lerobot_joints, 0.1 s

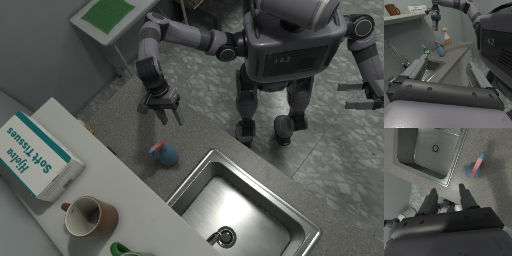R joints 10 121 11 90 -53 88 23, 385 -468 322, 36 12 -92, -25 -94 -22, 52. L joints 41 21 -1 116 -66 87 -51, 357 110 288, -13 -99 -7, -89 15 -43, 94. Torso joints 380. Camera 793 -303 1126, -42 -11 -90, 6 99 -15
{"right_j1.pos": 9.9, "right_j2.pos": 120.9, "right_j3.pos": 11.3, "right_j4.pos": 89.6, "right_j5.pos": -52.6, "right_j6.pos": 87.9, "right_j7.pos": 23.3, "right_grip.pos": 56, "left_j1.pos": 40.8, "left_j2.pos": 20.8, "left_j3.pos": -0.8, "left_j4.pos": 115.8, "left_j5.pos": -66.2, "left_j6.pos": 87.3, "left_j7.pos": -51.2, "left_grip.pos": 100, "t1.pos": 380.2}

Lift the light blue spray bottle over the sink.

{"right_j1.pos": -3.4, "right_j2.pos": 125.9, "right_j3.pos": 10.0, "right_j4.pos": 79.8, "right_j5.pos": -51.6, "right_j6.pos": 90.0, "right_j7.pos": 24.8, "right_grip.pos": 56, "left_j1.pos": 40.8, "left_j2.pos": 20.8, "left_j3.pos": -0.8, "left_j4.pos": 115.8, "left_j5.pos": -66.1, "left_j6.pos": 87.4, "left_j7.pos": -51.2, "left_grip.pos": 100, "t1.pos": 380.2}
